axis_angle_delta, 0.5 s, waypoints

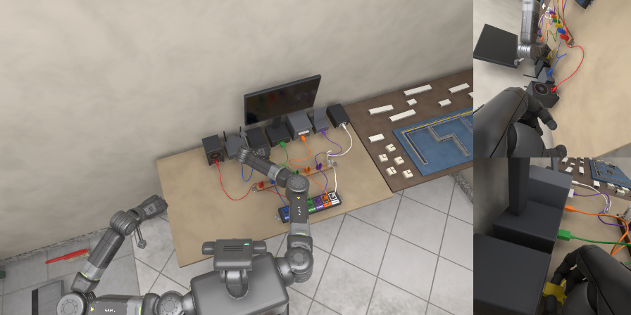R 662 -325 17, 40 -6 -91, -11 -99 2, 4, tips 17 34 106, 18 60 108, 7 45 63, -10 43 56, -22 42 51. L 441 218 224, 46 3 -89, -16 99 -5, 12, tips 15 -28 124, 15 -66 125, 6 -43 74, -10 -41 66, -22 -39 59. Base. Camera -98 3 1461, 47 -12 -88, -31 -95 -4

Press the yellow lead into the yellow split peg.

right position: 0.3 0.0 -0.2; rotation: 0.88 -0.33 0.35 2.1; gripper: 0.0; thumb: 0.7 2.1 -1.1; index: 0.5 -2.1 -1.5; middle: 0.0 0.0 0.0; ring: 0.0 0.0 0.0; little: 0.0 0.0 0.0
left position: 0.0 0.0 0.0; gripper: 1.2; thumb: 0.0 0.0 0.0; index: 0.0 0.0 0.0; middle: 0.0 0.0 0.0; ring: 0.0 0.0 0.0; little: 0.1 0.0 -0.1
base: 0.0 0.0 0.0
